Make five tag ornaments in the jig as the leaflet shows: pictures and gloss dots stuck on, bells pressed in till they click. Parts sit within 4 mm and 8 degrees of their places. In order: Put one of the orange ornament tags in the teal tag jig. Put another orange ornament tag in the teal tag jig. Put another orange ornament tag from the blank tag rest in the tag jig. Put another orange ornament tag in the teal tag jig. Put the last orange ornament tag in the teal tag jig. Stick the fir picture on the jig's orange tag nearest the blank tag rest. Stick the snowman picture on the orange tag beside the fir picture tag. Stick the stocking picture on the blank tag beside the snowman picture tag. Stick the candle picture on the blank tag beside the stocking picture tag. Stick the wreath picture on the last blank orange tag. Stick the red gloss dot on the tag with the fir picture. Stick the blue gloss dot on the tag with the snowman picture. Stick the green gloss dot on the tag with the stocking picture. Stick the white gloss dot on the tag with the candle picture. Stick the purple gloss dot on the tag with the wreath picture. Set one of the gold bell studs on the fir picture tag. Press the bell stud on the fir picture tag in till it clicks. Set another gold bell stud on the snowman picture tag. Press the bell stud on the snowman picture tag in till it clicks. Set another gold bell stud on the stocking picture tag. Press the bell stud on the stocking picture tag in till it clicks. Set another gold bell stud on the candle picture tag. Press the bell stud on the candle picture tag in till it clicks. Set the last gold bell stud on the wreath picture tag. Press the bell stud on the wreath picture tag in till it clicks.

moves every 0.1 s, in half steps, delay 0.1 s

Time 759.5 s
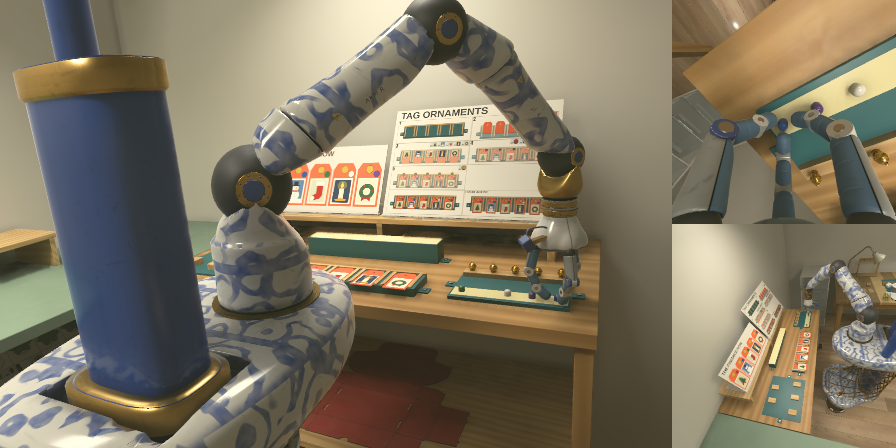C514 R598594462499600501495499600021t500482646i516509646m484508646e541478437

Rt500504500i496498500m504499500
hold
Rt500504500i496498500m504498500
Rt500504500i496498500m503498500
Rt500504500i496498500m503498500
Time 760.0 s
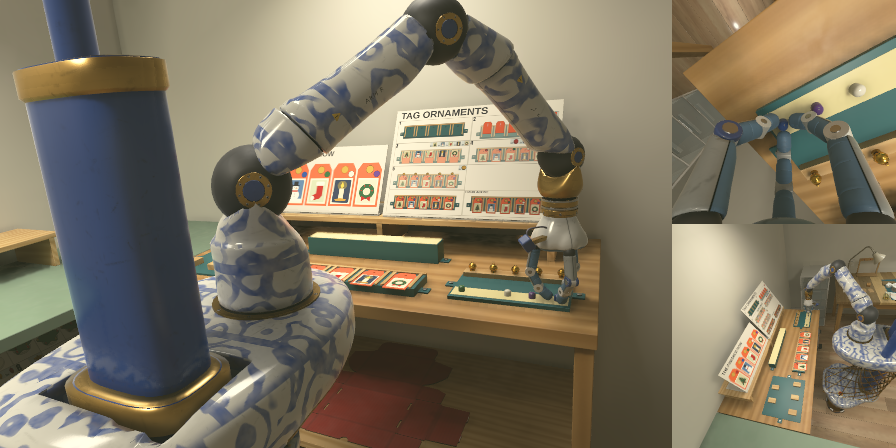C514 R598594462499600500495500600013t500486646i512507646m488507646e541478437

Rt500499500i496498500m499500500
Rt500502499i497498499m503498499
Rt500506497i494497496m507496496
R500506500
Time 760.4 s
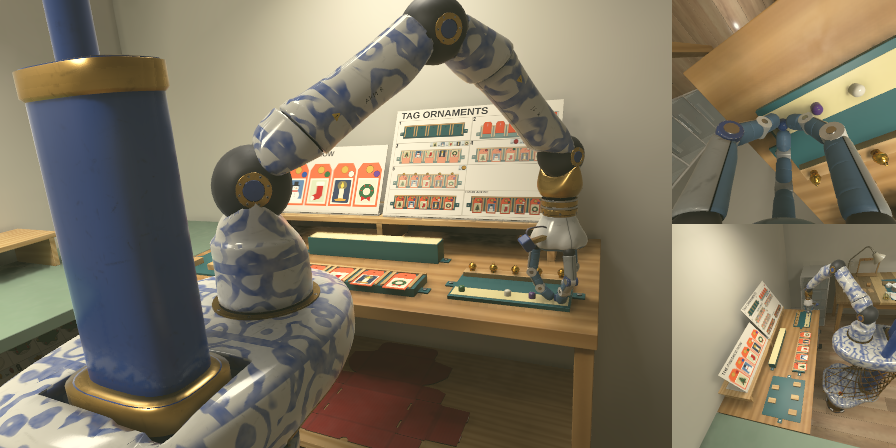C514 R598594462499600500495500600010t500486646i510506646m489506646e541478437

hold
Ri495497497
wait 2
R500502502
R500496502
R498484500
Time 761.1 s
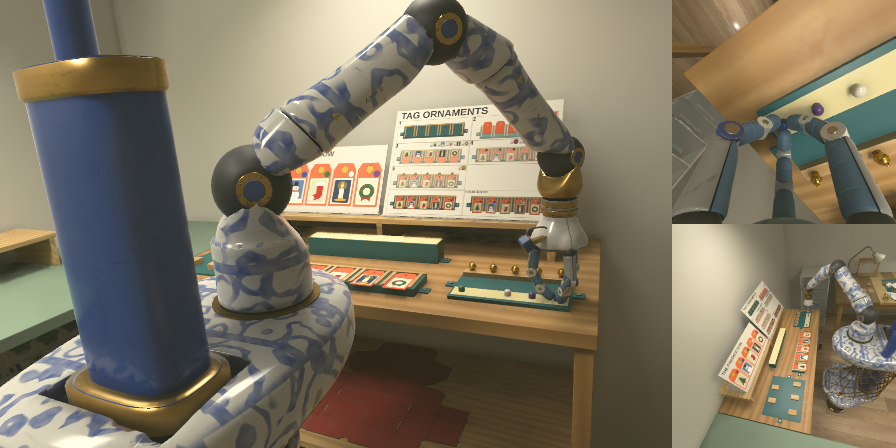C514 R598594462499600500495500600009t500487646i510506646m489506646e541478437

R496472501
R480462510
R460458523
R434472537
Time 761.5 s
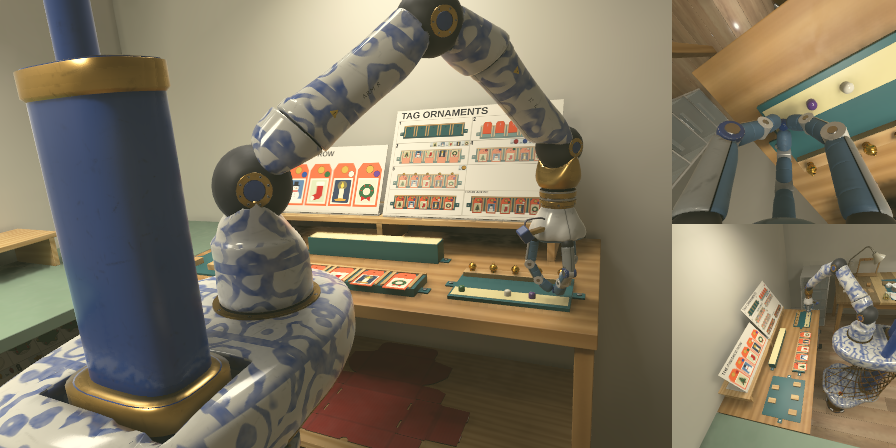C514 R595588463499600500495500600009t500487646i510506646m489506646e536472437

R416490547
R407500553
R405500553500500500500
R405500553
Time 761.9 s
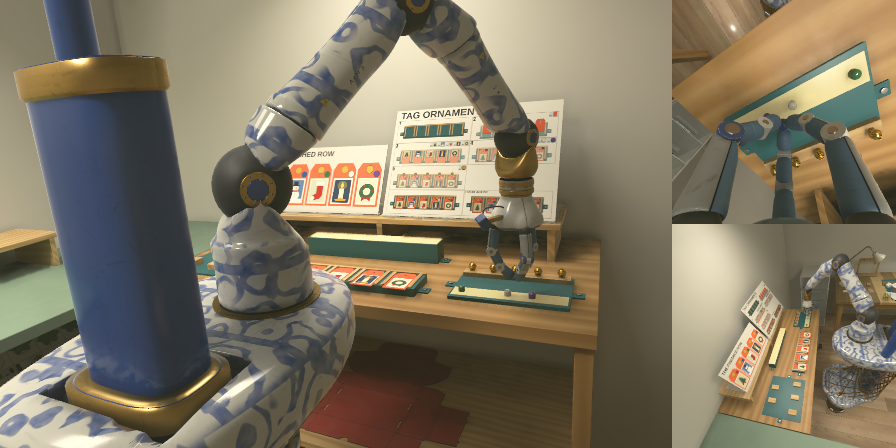C514 R577585474500600500495500600009t500487646i510506646m489506646e527464443

R407500553
R407502553
R405502553
R407500553
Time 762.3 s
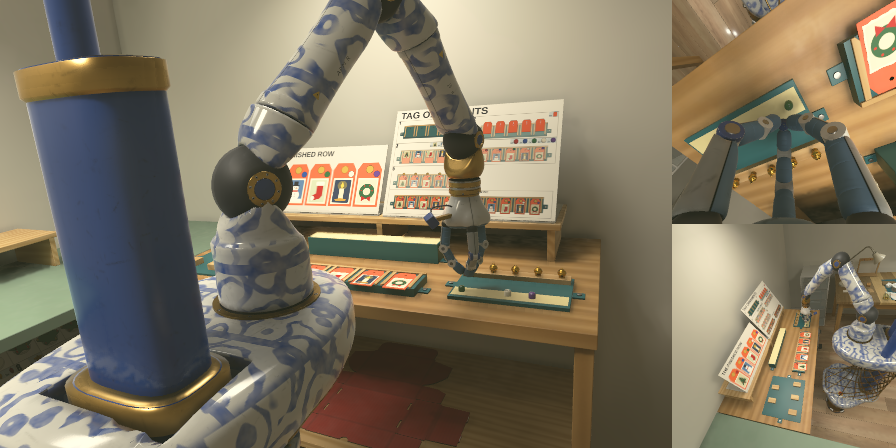C514 R557586485500600500495500600009t500487646i510506646m489506646e517460450

R407500553
R407500553
R405500553
R405500553
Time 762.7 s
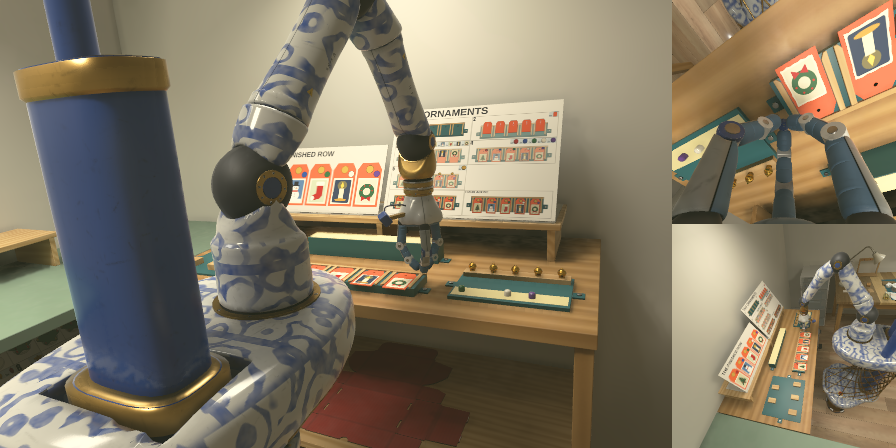C514 R536586496500600500495500600009t500487646i510506646m489506646e508457457

R407500553500500500500
R407502553
R407502553
R407502553
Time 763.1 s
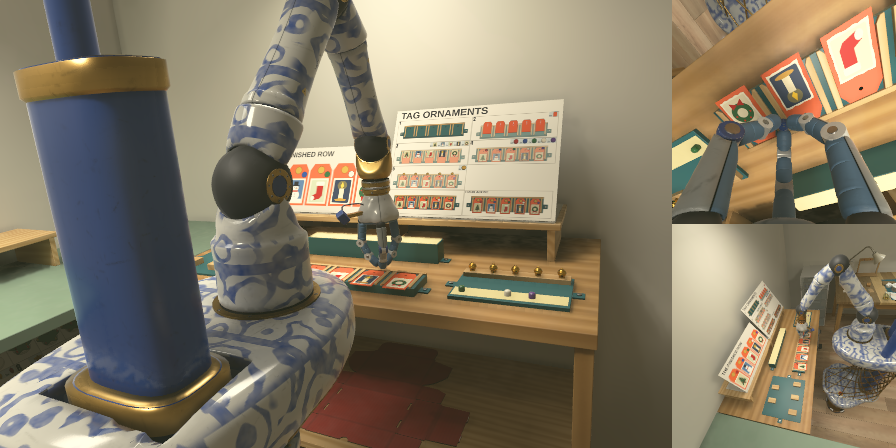C514 R516586508500600500495500600009t500487646i510506646m489506646e498457464

R407500553
R407500553
R408500550
R423500543
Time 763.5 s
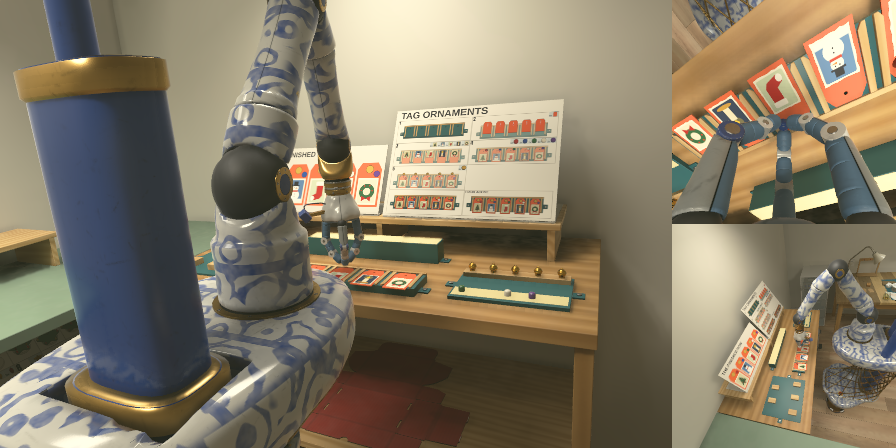C514 R496586519500600499495501600009t500487646i510506646m489506646e489459471

R443500531
R471500516
R491500506
hold
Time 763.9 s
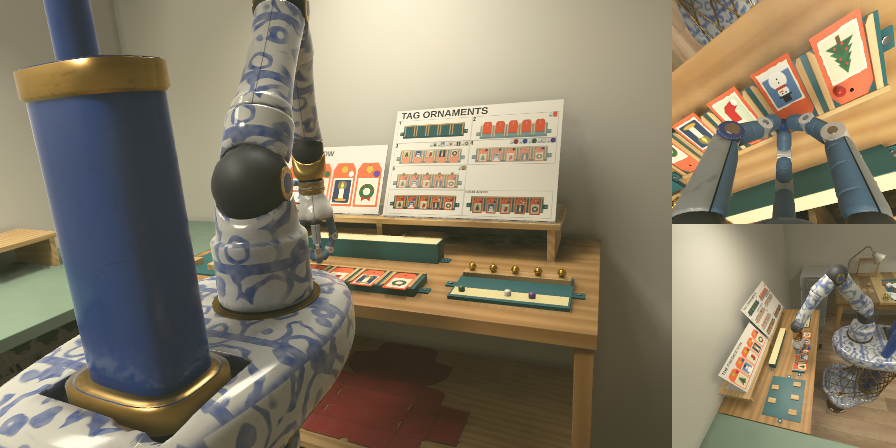C514 R486586525500600499495501600009t500487646i510506646m489506646e485460473

hold
R500514498i495496497m505495497
R500526498502500502500
R500526498
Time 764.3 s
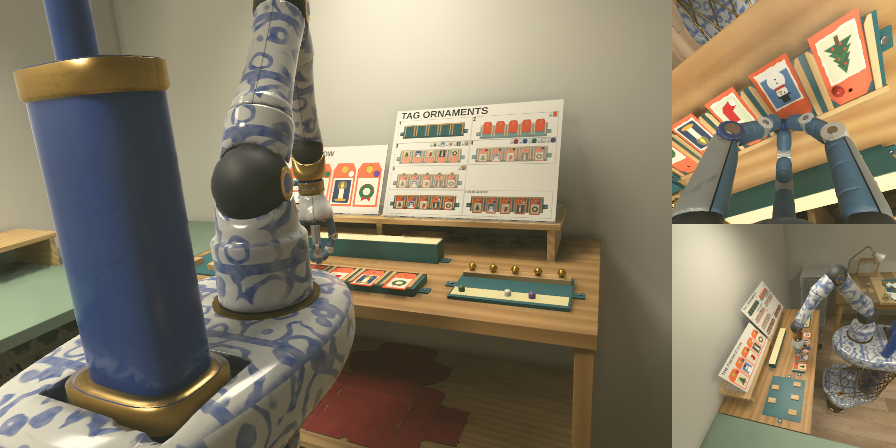C514 R486588525500600500495500600009t500487646i510506646m489506646e485462475

R500518498
R500510498
hold
hold
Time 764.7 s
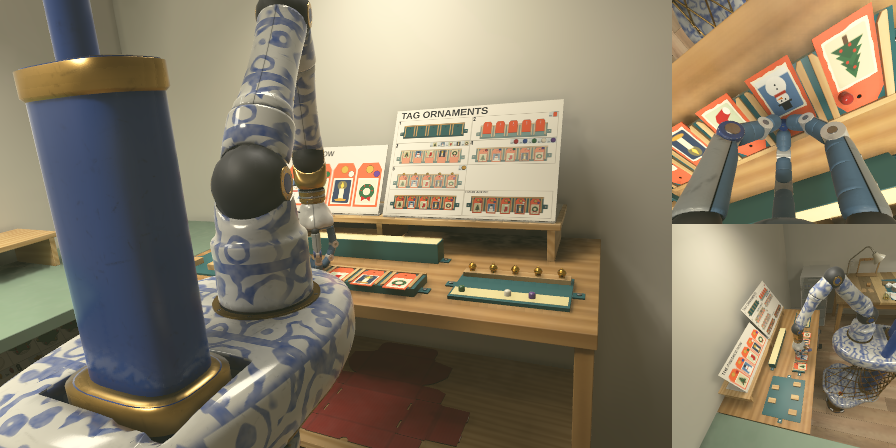C514 R486591524499600500495499600009t500488646i510506646m489506646e486463476

Rt500502499i497498499m503498499
Rt500500501i500499500m501500500
R500502500t500499500i501500500m499500500
Rt500498500i502501500m498501500
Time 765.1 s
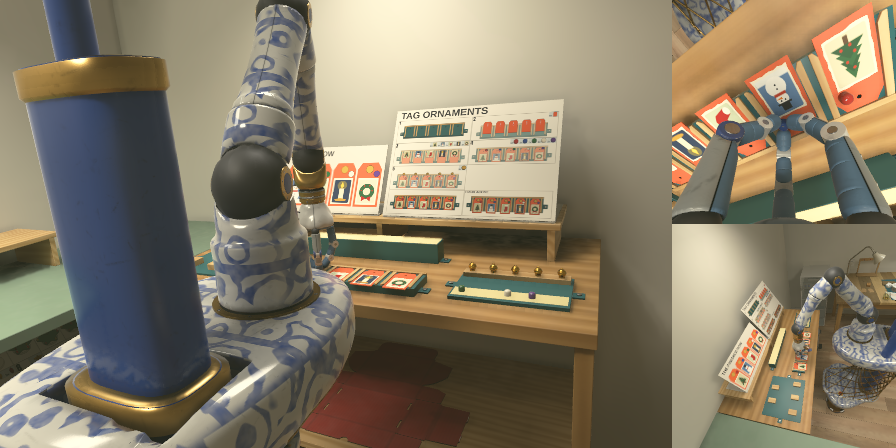C514 R486591525499600501495499600010t500487646i511506646m489507646e486463476

Rt500497500
hold
Rm498500500
Ri502501500
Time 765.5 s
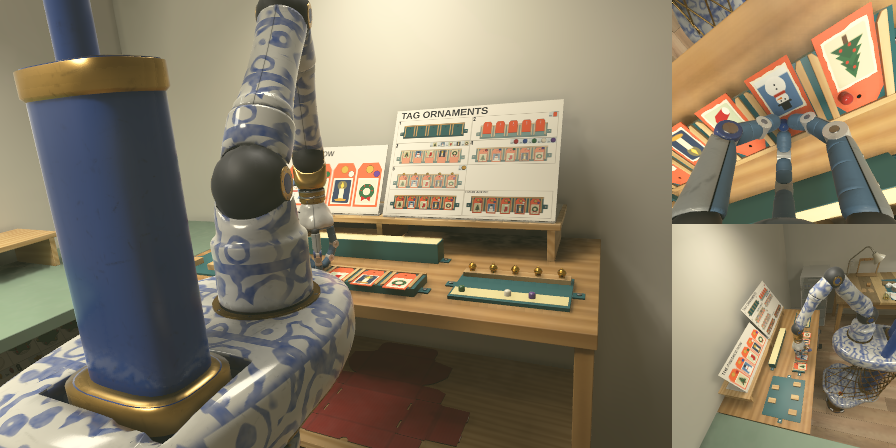C514 R486591525499600501495499600012t500486645i512507646m488507646e486463476

R500500500t500497501
hold
Rt500497501
R502500500t500497501i499500500
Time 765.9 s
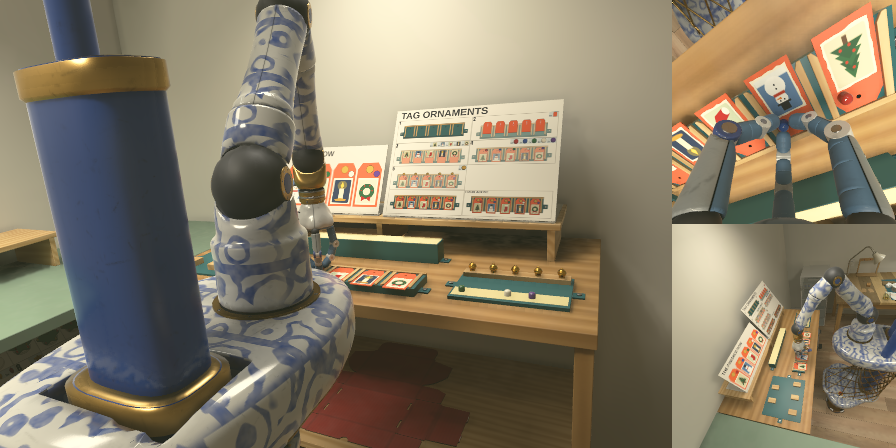C514 R486591525499600501495499600014t500485645i513508646m486507646e486463476

R502498500
R502492500
R502488498
R500488498t500499501i501500500
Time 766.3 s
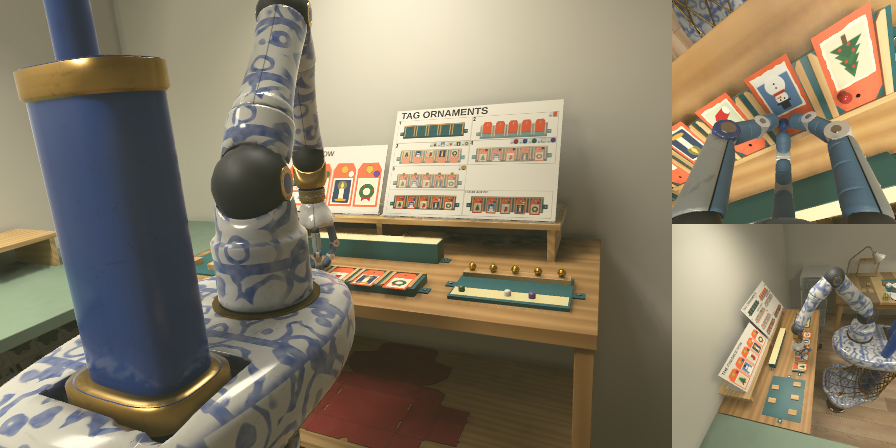C514 R486590525499600501495499600016t500483646i513508646m486507646e486462475

R500490500m500501500
Rt500501500i502501501m499501501
hold
hold
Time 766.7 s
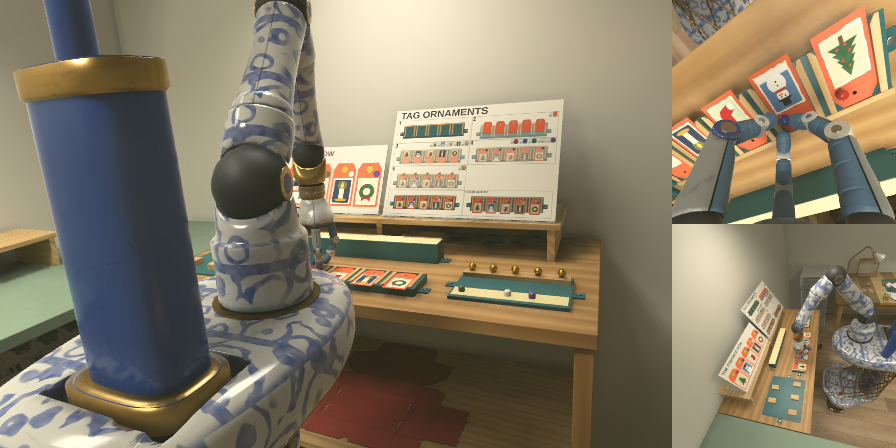C514 R486588525499600501495499600017t500483646i514508646m485508647e486461474

R500498500t500505500i496498500m504498500
R500496500
Rt500505500i496497500m505498500
Rt500505500i496497500m505498500
Rt500505500i496498500m504498500
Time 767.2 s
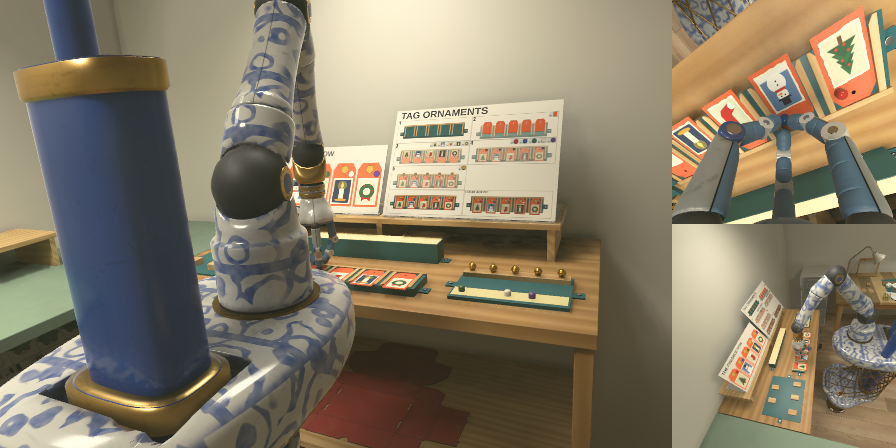C514 R486588525499600501495499600008t500489647i510506647m490506647e486461474

R500502500t500505500i495498500m505497500
R500510500t500505500i495498500m505497500
R500514500t500505497i493496496m507496496
R500510500t500513493i484491490m516491490
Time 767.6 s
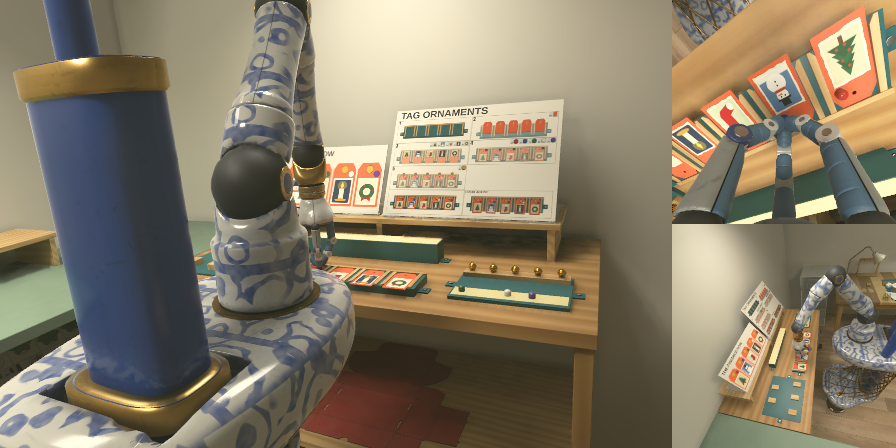C514 R486589525499600501495499600000t500493648i507504647m493504648e486461475

Rt500530479i465480467m535480467
R502500500t500541463i455474441m545475441
R502492500t500542458i454474434m546474434
R502494500t500539462i456474439m543474439
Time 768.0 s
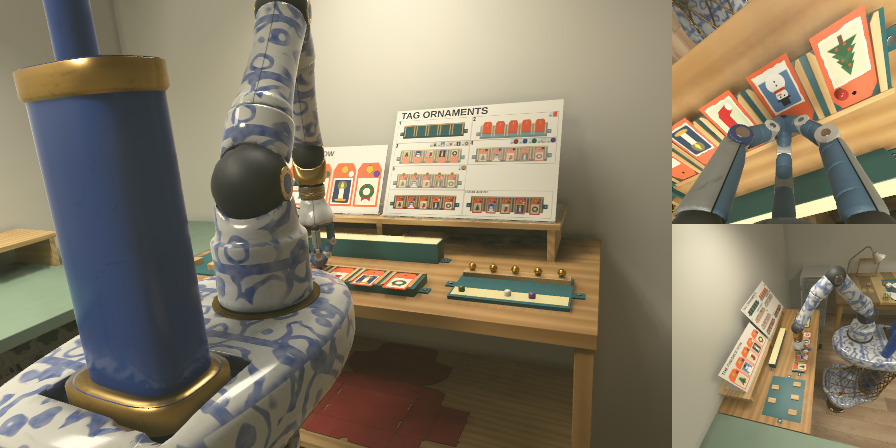C514 R486588525499600501495499600000t500496646i505504646m495504646e486461474

R500496500t500538463i457474440m543474440
Ri457473439m543473439
Rt500538462i456473438m543473437
R502498498t500538463m543473438
R514486491t500529475i464477458m536477457
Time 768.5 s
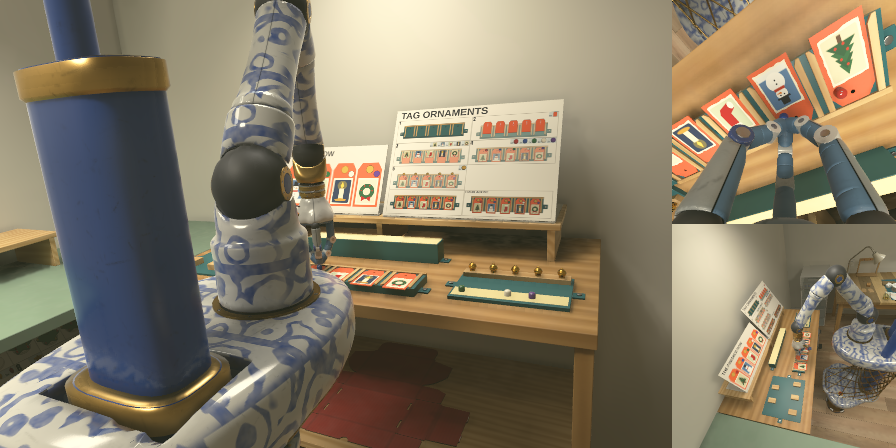C514 R486588525499600501495499600000t500497645i505504646m495505646e486461474

R531476481t500506493i487491487m513491487
R560482465t500487501i509504500m491504500
R586494451t500486501i511507501m488507501
R598500442t500488502
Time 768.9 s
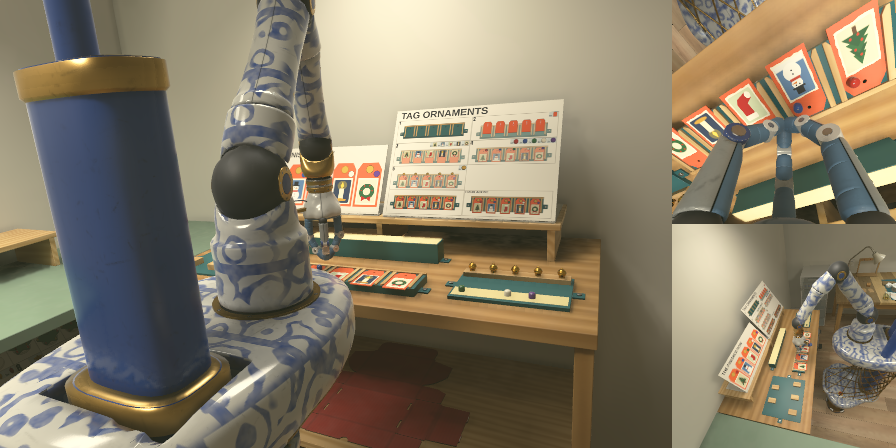C514 R495584519499600501495499600004t500490645i508505645m492505645e491457468

R598500442498500498500
R596498443m498501501
R598500442i501500500
R598500442t500501500i500499500m501499500
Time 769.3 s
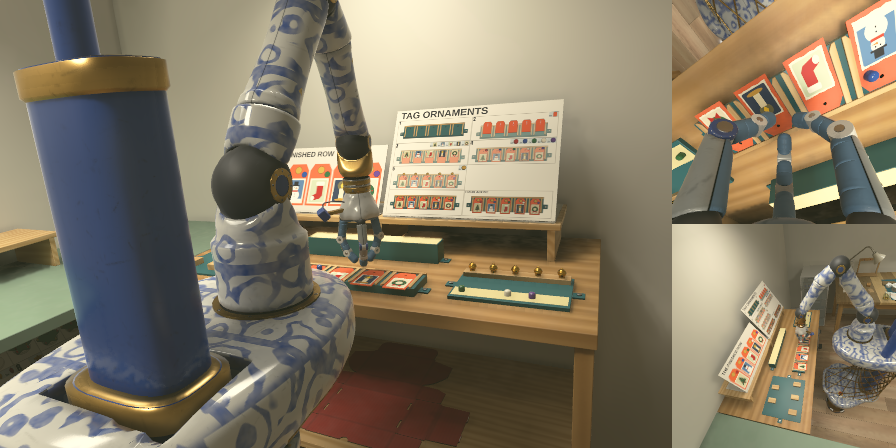C514 R516584507499600500495500600023t500481646i516510647m483510647e501456460

R598500442
R599500444
R599502444
R598506442
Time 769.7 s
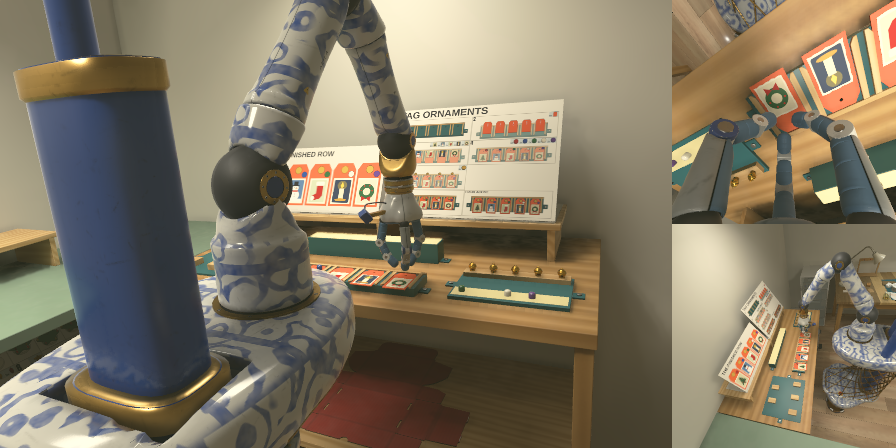C514 R538585495499600500495500600021t500482646i516509647m484510647e511457453

R593510445
R580512454
R560512465
R533506481
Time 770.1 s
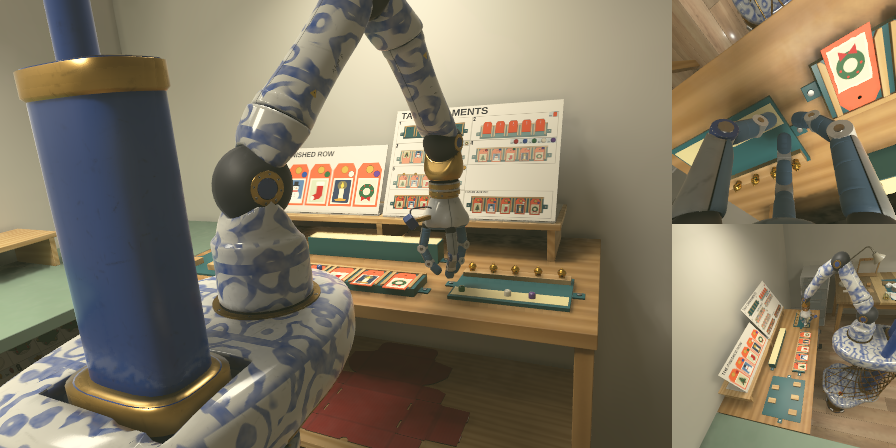C514 R556587484499600500495500600021t500482646i516509647m484509647e520461448

hold
hold
hold
hold
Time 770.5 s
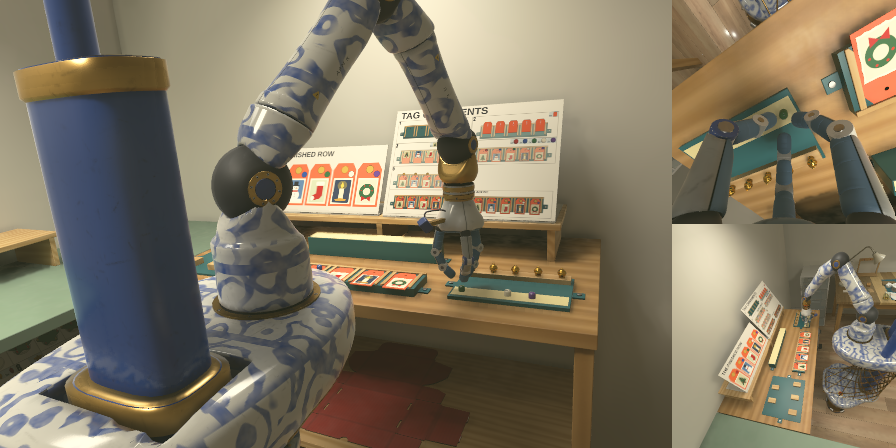C514 R559587482500600500495500600021t500482646i516509647m484509647e520461448

hold
R500516500501500504500
R502534498504500507500
R502536498
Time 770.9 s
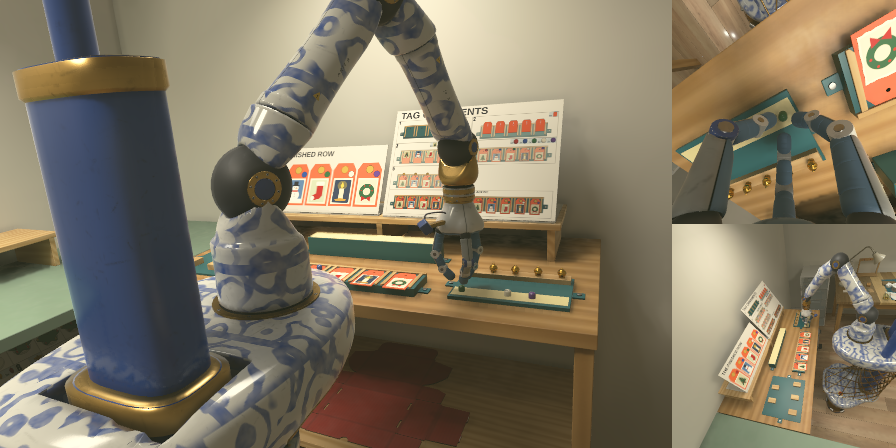C514 R559591482497600501495499600021t500482646i516509647m484509647e523463448

R500528498
R498514500
hold
hold
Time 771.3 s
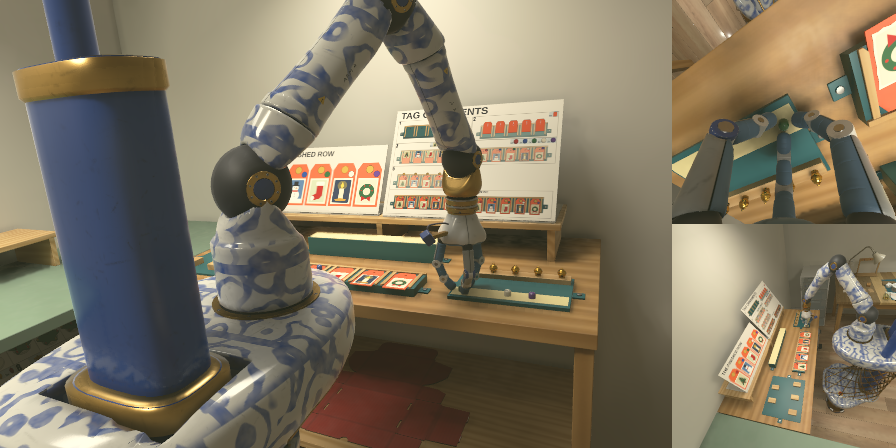C514 R559594482497600502495498600021t500482646i516509647m485509646e525465449

Rt500504501i496498500m503498501
hold
Rt500504500i496497500m504498500
Rt500505500i496497500m505497500
Rt500505500i496497500
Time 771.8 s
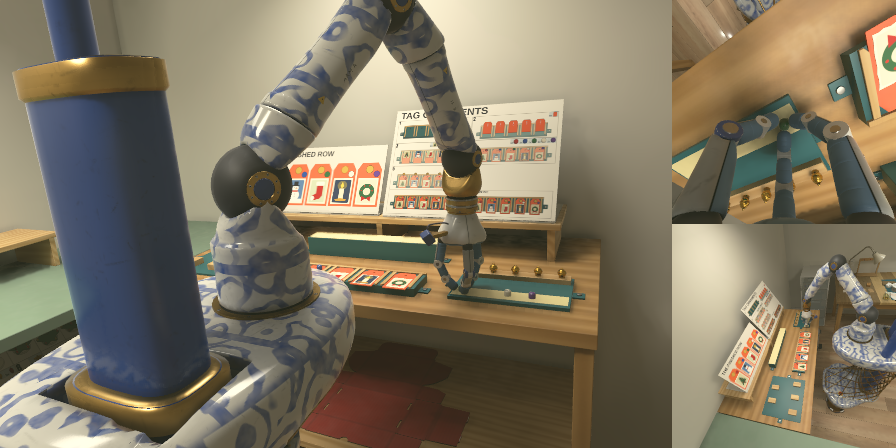C514 R559594482497600502495498600013t500485647i512507647m488507647e525465449

Rt500505500i499500500m500499500
Rt500502499i496498498m503498498
Rt500505497i492495495m508496496
Rm508495496
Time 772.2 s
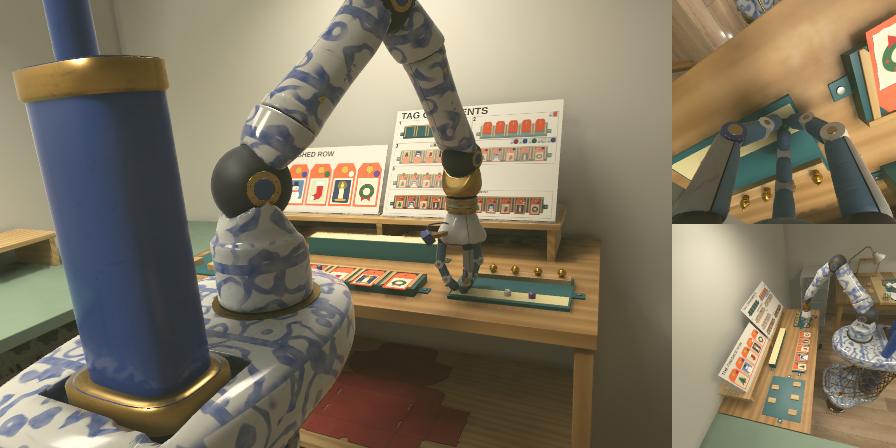C514 R559594482497600501495498600009t500488646i511506647m489506646e525465449

hold
Rm507497497
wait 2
R498502500
R498498500
R498488500
R498474502i493497496
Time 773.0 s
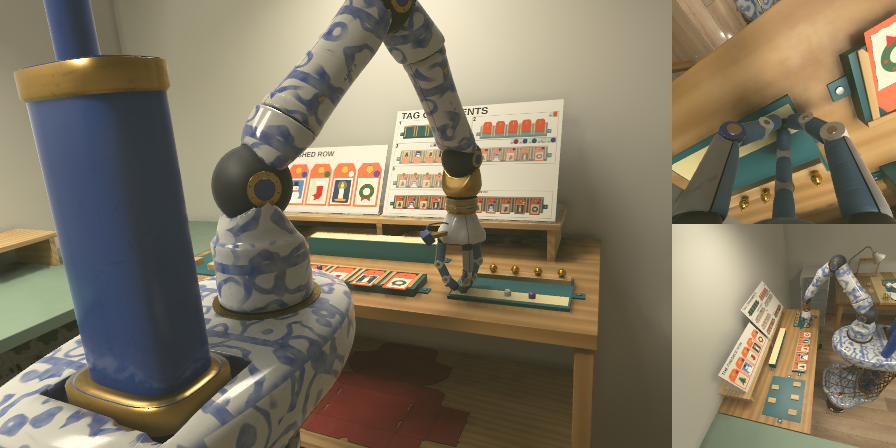C514 R559593482497600502495498600009t500488646i511506647m489506646e524464448

R486460509
R467458519
R442472535
R422490547500500498500
